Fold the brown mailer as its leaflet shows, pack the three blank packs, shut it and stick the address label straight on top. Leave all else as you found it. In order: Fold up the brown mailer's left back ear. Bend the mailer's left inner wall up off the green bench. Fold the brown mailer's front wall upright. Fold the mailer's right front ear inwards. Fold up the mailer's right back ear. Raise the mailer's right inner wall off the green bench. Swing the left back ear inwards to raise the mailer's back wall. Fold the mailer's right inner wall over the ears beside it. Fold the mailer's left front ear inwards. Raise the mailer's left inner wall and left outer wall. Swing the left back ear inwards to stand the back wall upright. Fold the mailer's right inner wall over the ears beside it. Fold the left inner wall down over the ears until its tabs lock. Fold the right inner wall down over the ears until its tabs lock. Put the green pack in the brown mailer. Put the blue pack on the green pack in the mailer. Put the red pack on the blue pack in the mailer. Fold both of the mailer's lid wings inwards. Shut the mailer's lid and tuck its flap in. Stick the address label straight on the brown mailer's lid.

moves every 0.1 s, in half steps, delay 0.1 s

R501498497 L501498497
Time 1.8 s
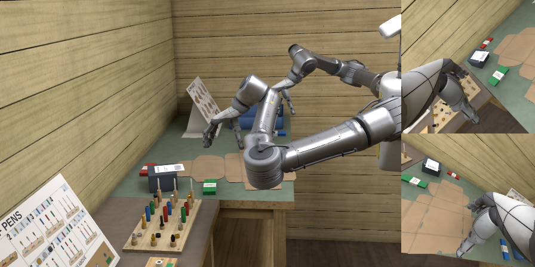C516 R576616739500600500408500538104t509490633i525612635m507613635r489613631e668587779 L516621648500600500592500462104t509510633i525388635m506387635r489387631e539608557

R501498494
R501502487493500500500
R502506474484500501500
R502510460474502500500 L503498498
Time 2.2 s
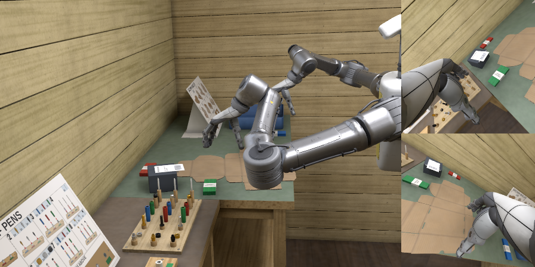C516 R576617737500600496408502538104t509490633i525612635m507613635r489613631e668587779 L515620648500600500592500462104t509510633i525388635m506387635r489387631e538608557

R503514446464502500500e496522498
R504512433451504499500e502528499
R507506419438508497500e506536498
R507494412427512495500e508544497
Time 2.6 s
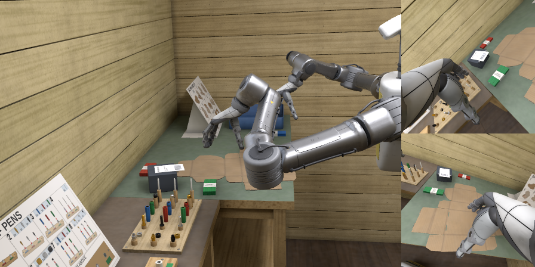C516 R577619723500594466409514538104t509490633i525612635m506613635r489613631e668592779 L516621648500600500592500462104t509510633i525388635m506387635r489387631e538608557

R507480409418516492500e508550495
R505464413406522488500e514556493
R500446423394528481500e518562491
R494428439382536470500e518566488
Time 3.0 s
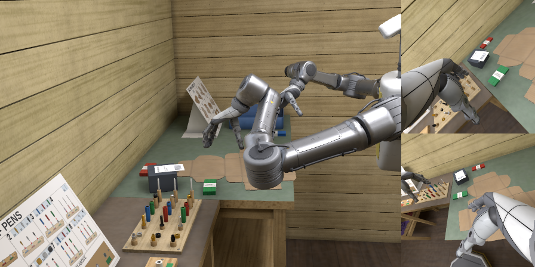C516 R577612702497556417416544532104t509490633i525612635m506613635r489613631e671601778 L516621648500600500592500462104t509510633i525388635m506387635r489387631e539608557

R487414463374540458500e522568486
R481410489367544446500e524566482
R474416512366542435500e525558484
R469428525369536428500e516546485
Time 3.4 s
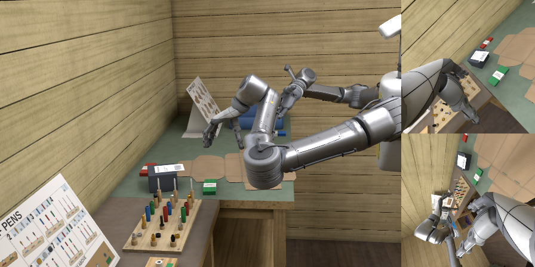C516 R573591696472472408445583492104t509490633i525612635m506613635r489613631e676613775 L516620648500600500592500462104t509510633i525388635m506387635r489387631e538608557

R463438534372530426500e506536487
R456446543374526425500e498528489
R450450555371524427500e488520493
R441460567370524430500
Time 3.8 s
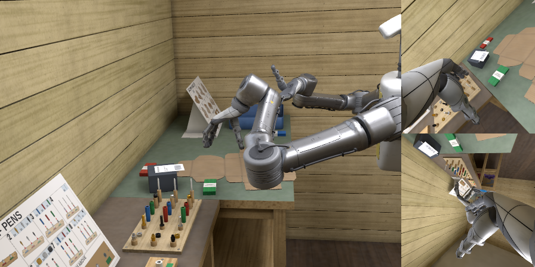C516 R562576707429438467481563425104t509490633i525612635m506613635r489613631e678620773 L516620648500600500592500462104t509510633i525388635m506387635r489387631e539608557

R437478575372526433500
R442496576379526436500
R450516569386526439500
R459536558392528442500
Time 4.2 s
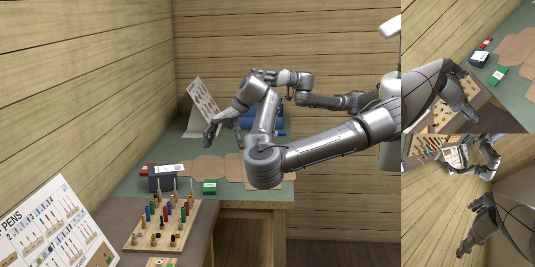C516 R547575726405480525477487404104t509490633i525612635m506613635r489613631e673620773 L516620648500600500592500462104t509510633i525388635m506387635r489387631e538608557

R471552543398530443500
R484562530406530444500e467486500
R495568518414530446500
R506568506424532447500
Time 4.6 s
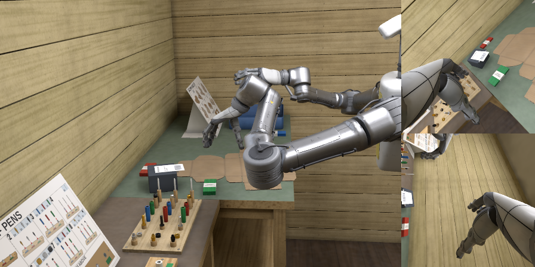C516 R542589736418544536444443441104t509490633i525612635m506613635r489613631e666619773 L516620648500600500592500462104t509510633i525388635m506387635r489387631e538608557

R515568497433532449500
R522564490443532454500e471486500
R527556490451530458500e474484500
R530548487460528461500e477486501
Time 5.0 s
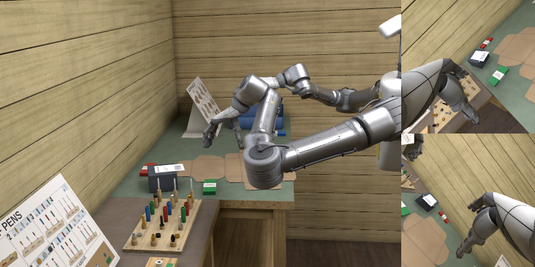C516 R546606735448583520415450485104t509490633i525612635m506613635r489613631e660616773 L516620648500600500592500462104t509510633i525388635m506387635r489387631e538608557

R532540486470526465500
R528532489476522470500
R525524491482518476500
R521518491488514482500
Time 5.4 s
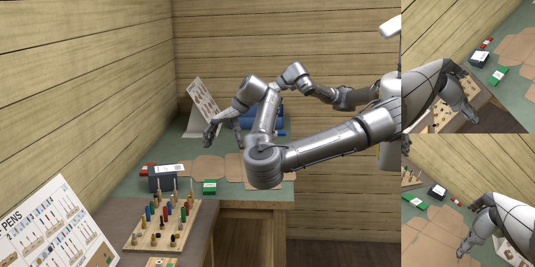C516 R553616733472596507405471511104t509490633i525612635m506613635r489613631e657614773 L516620648500600500592500462104t509510633i525388635m506387635r489387631e538608557

R517510493494510487500
R509504496496506493500
hold
hold
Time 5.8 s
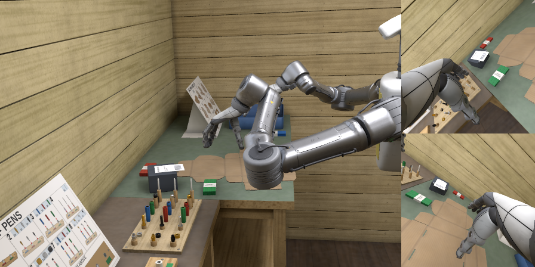C516 R556618732480598503404480518104t509490633i525612635m506613635r489613631e655613773 L516620648500600500592500462104t509510633i525388635m506387635r489387631e538608557

hold
hold
R502498496
R504496495
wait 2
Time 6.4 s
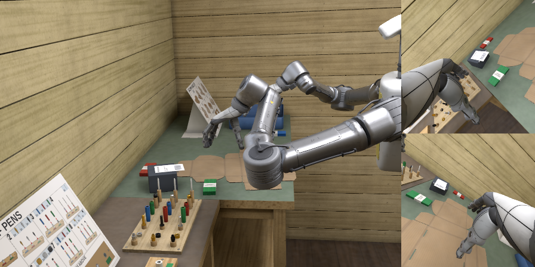C516 R556618731480598503404480518104t509490633i525612635m506613635r489613631e655613773 L516620648500600500592500462104t509510633i525388635m506387635r489387631e538608557

hold
R502494499 L502496499
R502486499e497488499 L502488499e501490502
R502476499e497476499 L501476497e500478500
R503466498e497468499 L502464496e500468500
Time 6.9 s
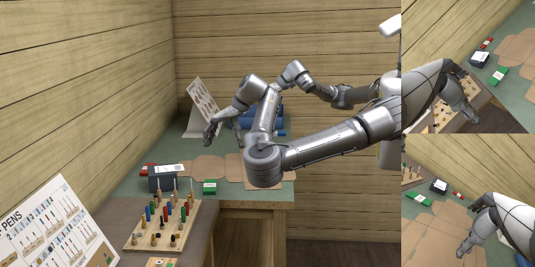C516 R556616732480598503404480518104t509490633i525612635m506613635r489613631e655612773 L516619648500600500592500462104t509510633i525388635m506387635r489387631e538607557

R502456496e494462499 L503456498e499462503
R501446497e492454498 L502448499e498454504
R502452499e494456499 L502452499e499456503
R502454499e496458498 L502456499e499460503
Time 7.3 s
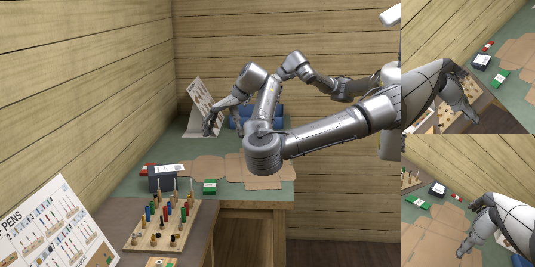C516 R556606731480598503404480518104t509490633i525612635m506613635r489613631e655603773 L516609648500600500592500462104t509510633i525388635m506387635r489387631e538599557

R502456499e496458498 L502458499e501460502
R503454498e494456499 L502454496e500456500
R503456498e494460499 L502456496e500460500
R501460497e496464498 L503460498e501464502
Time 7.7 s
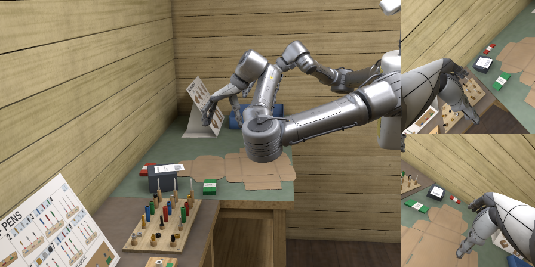C516 R556597731480598503404480518104t509490633i525612635m506613635r489613631e655594773 L516600648500600500592500462104t509510633i525388635m506387635r489387631e538589557

R501460497e496462498 L502460499e501462502
R502456499e496460498 L502458499e501458502
R503454498e497458499 L502456499e500458500
R503456498e497458499 L503456498e501458502
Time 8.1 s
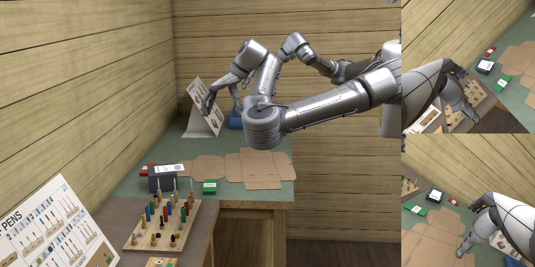C516 R556588731480598503404480518104t509490633i525612635m506613635r489613631e655585773 L516591648500600500592500462104t509510633i525388635m506387635r489387631e538581557

R503456498e494458499 L502454496e501458502
R502456499e494460499 L501456497e501460502
R501458497e494460499 L502458499e499460503
R501460497e494462499 L502460499e499462503
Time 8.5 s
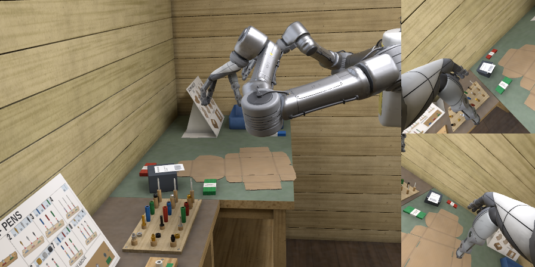C516 R556579731480598503404480518104t509490633i525612635m506613635r489613631e655576773 L516582648500600500592500462104t509510633i525388635m506387635r489387631e538571557

R503462498e496466498 L503462498e501464502
R503460498e496464498 L502462496e500464500
R503464498e496466498 L503464498e500466500
R502472499e498472497 L502472499e503472501
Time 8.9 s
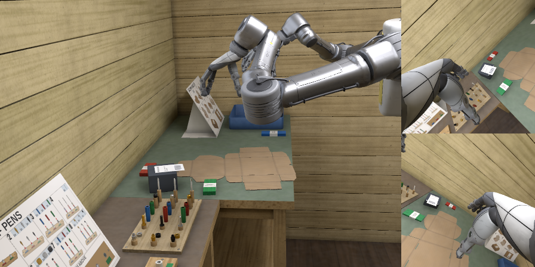C516 R556571731480598503404480518104t509490633i525612635m506613635r489613631e655567773 L516574648500600500592500462104t509510633i525388635m506387635r489387631e538563557

R501482497e498482497 L502484499e503482501
hold
hold
R502498499 L501496497
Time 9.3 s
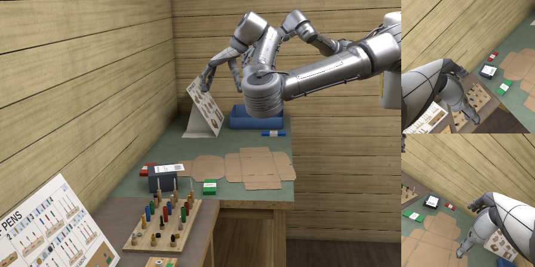C516 R556568731480598503404480518104t509490633i525612635m506613635r489613631e655563773 L516571648500600500592500462104t509510633i525388635m506387635r489387631e539559557

hold
hold
B500498501
B500492503
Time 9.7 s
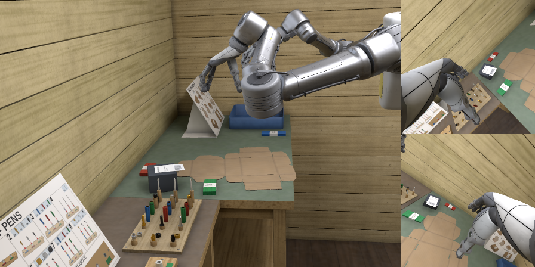C516 R556568731480598503404480518104t509490633i525612635m506613635r489613631e655563773 L516571648500600500592500462104t509510633i525388635m506387635r489387631e539559557

B499482507
R505498504500500500500 B498471512
B498462515
R508500509 B498454518
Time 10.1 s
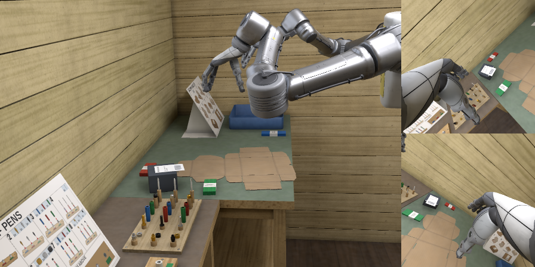C516 R557568736480598503403480515104t509490633i525612635m506613635r489613631e655563779 L518571651500600500593500464104t509510633i525388635m506387635r489387631e543559561

B498447521
B498441523
B498438524
B498436525
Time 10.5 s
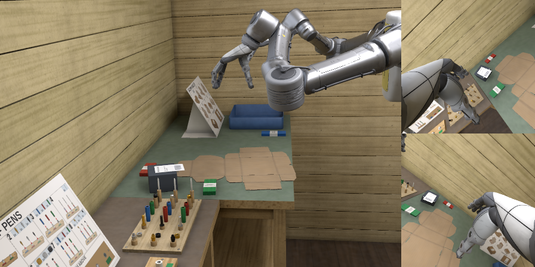C516 R559568750480598502403480509104t509490633i525612635m506613635r489613631e655563798 L527571663500600500595500470104t509510633i525388635m506387635r489387631e556559573

B498436525
B497438525
B497442523
B498447521
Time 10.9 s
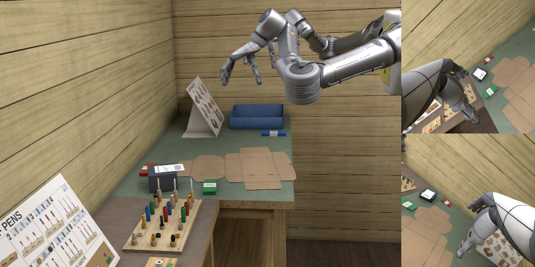C516 R561568767480598500402480502104t509490633i525612635m506613635r489613631e652563821 L535571678500600500597500477104t509510633i525388635m506387635r489387631e571559590

B499453519
B498461516
B498470512
B499480507
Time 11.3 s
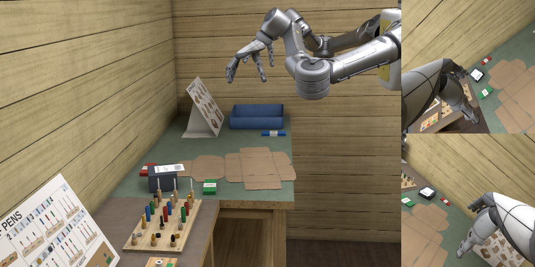C516 R561569778480598499402480497104t509490633i525612635m506613635r489613631e649563838 L540571688500600500598500483104t509510633i525388635m506387635r489387631e582559602

B500491503
hold
hold
hold
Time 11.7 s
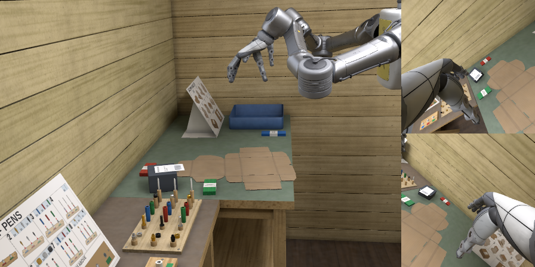C516 R561568780480598499402480496104t509490633i525612635m506613635r489613631e648563843 L541571689500600500599500484104t509510633i525388635m506387635r489387631e584559606

hold
hold
hold
hold
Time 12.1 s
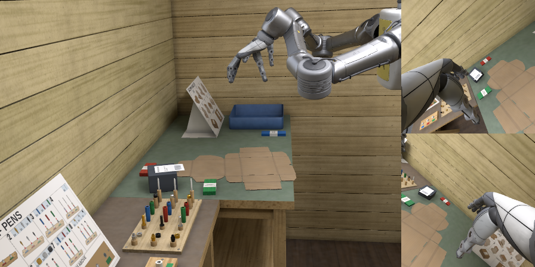C516 R561568780480598499402480496104t509490633i525612635m506613635r489613631e648563843 L541571689500600500599500484104t509510633i525388635m506387635r489387631e584559606

hold
hold
Li499500500m500504500
Li497500500m499525496r499517501
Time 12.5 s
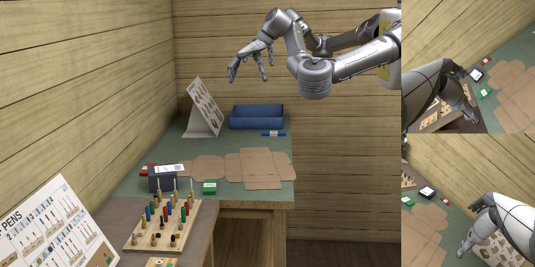C516 R561568780480598499402480496104t509490633i525612635m506613635r489613631e649563843 L541571689500600500599500484104t509510633i525388635m506388635r489387631e584559606

Li494500500m499554477r499546491
Li493500500m500555459r500565460
Lm501532455r501546444
Lm501511474r502518455
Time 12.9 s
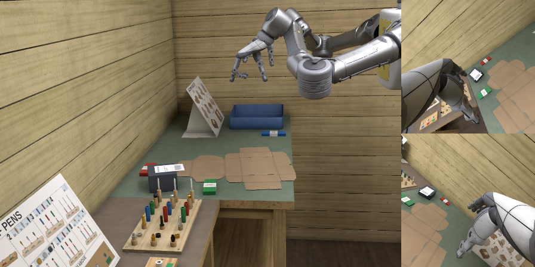C516 R561568780480598499402480496104t509490633i525612635m506613635r489613631e648563843 L541571689500600500599500484076t509510633i518388634m506448602r488450604e584559606

Lm501503490
Lm500501494r500500494
Lr500500498
Ri499500500m500496500
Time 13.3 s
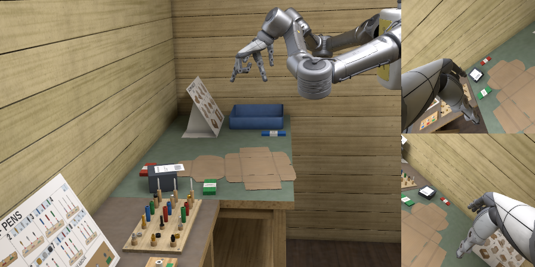C516 R561568780480598499402480496104t509490633i525612635m506613635r489613631e648563843 L541571689500600500599500484073t509510633i517389635m507453582r489457572e584559606

Ri497500500m499475496r499483501
Ri494500500m499446477r499454491
Ri493500500m500445459r500435460
Rm501468455r501454444
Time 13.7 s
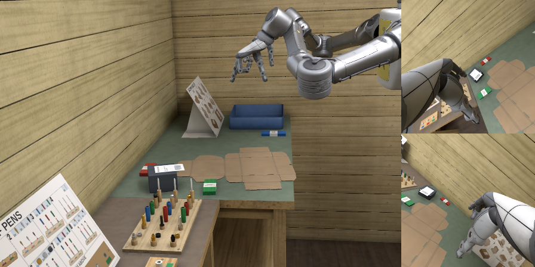C516 R561568780480598499402480496079t509490633i519612634m505558611r488561617e648563843 L541571689500600500599500484073t509510633i517389635m506453580r489457571e584559606

Rm501489474r502482455
Rm501497490
Rm500499494r500500494
R501502497t500503501i499499501r500500498 L502502499t500497501i499501501
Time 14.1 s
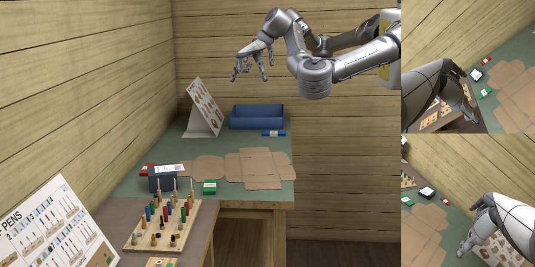C516 R561568780480598499402480496073t509490633i517611635m507547584r489543573e648563843 L541571689500600500599500484073t509510633i517389635m506453580r489457571e584559606

R493538488501494497500t501506501i500495501m500500497 L498532501504488499500t501494501i500505501e502500495
R480586475502486495500t502509501i500492501 L492572503508472497500t502491501i500508501e506520500
R474614469502482493500t502510500i500491500 L489594504508464497500t502490500i500509500e509546512
R471618468502482493500t502509500i500490500 L489600506508462499500t502491500i500510500e512562521
